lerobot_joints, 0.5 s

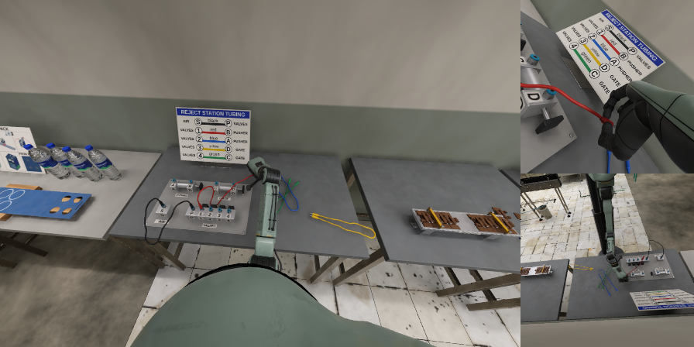R joints 21 19 94 23 -62 -34, 733 -158 85, 33 -8 -94, 93 18 32, 0, tips 23 43 127, 31 67 130, 8 54 75, -14 52 67. Torso joints 670. Base. Head -15 48. Camera 106 -20 799, 65 -17 -74, -26 -97 0
{"j1.pos": 21.2, "j2.pos": 19.2, "j3.pos": 94.2, "j4.pos": 22.6, "j5.pos": -61.8, "j6.pos": -34.4, "grip.pos": 0, "thumb_x.pos": 22.7, "thumb_y.pos": 43.0, "thumb_z.pos": 127.5, "index_x.pos": 30.6, "index_y.pos": 66.7, "index_z.pos": 130.0, "middle_x.pos": 8.3, "middle_y.pos": 54.4, "middle_z.pos": 74.7, "ring_x.pos": -13.8, "ring_y.pos": 51.8, "ring_z.pos": 66.5, "t1.pos": 670.1, "forward.pos": 0.0, "left.pos": 0.0, "turn_left.pos": 0.0, "pan.pos": -14.8, "tilt.pos": 47.9}

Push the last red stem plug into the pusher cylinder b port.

{"j1.pos": 17.2, "j2.pos": 18.7, "j3.pos": 90.5, "j4.pos": 42.5, "j5.pos": -55.7, "j6.pos": -23.9, "grip.pos": 0, "thumb_x.pos": 26.5, "thumb_y.pos": 62.6, "thumb_z.pos": 116.9, "index_x.pos": 29.0, "index_y.pos": 48.1, "index_z.pos": 116.6, "middle_x.pos": 8.3, "middle_y.pos": 54.0, "middle_z.pos": 74.6, "ring_x.pos": -13.8, "ring_y.pos": 51.3, "ring_z.pos": 66.4, "t1.pos": 670.1, "forward.pos": 0.0, "left.pos": 0.0, "turn_left.pos": 0.0, "pan.pos": -14.8, "tilt.pos": 47.9}
